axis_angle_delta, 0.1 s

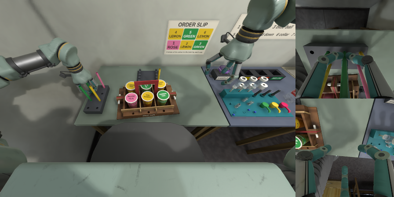R 445 -318 215, 0 0 -100, -41 -91 0, 77, tips 0 -47 147, 40 23 147, -40 23 147. L 482 335 66, 0 0 -100, 86 51 0, 7, tips 0 11 146, 10 -6 146, -11 -6 146. Base. Head 0 54. Camera 98 0 512, 59 0 -81, 0 -100 0

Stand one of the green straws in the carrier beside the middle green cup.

right position: 0.0 0.0 0.0; rotation: 1.00 -0.03 0.09 0.1; gripper: 7.7; thumb: 0.0 0.0 0.0; index: 0.0 0.0 0.0; middle: 0.0 0.0 0.0
left position: 0.0 -0.1 0.7; gripper: 0.0; thumb: 0.0 -0.2 -0.1; index: -0.4 0.2 -0.2; middle: 0.4 0.2 -0.2
base: 0.0 0.0 0.0
